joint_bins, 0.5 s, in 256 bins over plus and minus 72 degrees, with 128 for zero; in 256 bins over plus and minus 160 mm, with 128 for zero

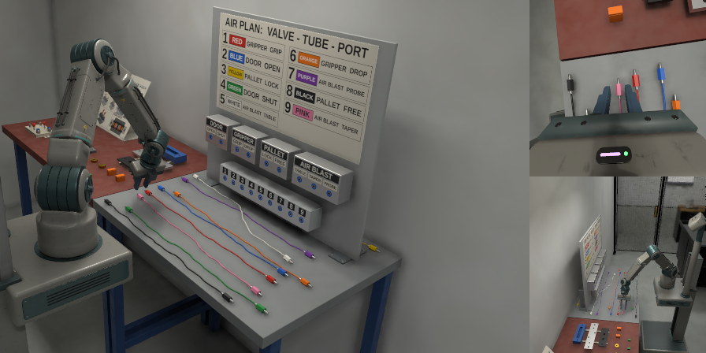R joints -48 41 -28 118 85 42 -131, 468 304 909, 4 49 -87, 100 -9 0, 26. Torso joints 574. Base. Camera -425 -1118 1686, 67 62 -40, 70 -71 8

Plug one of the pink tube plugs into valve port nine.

132 135 133 127 139 127 117 60 128 128 128 128
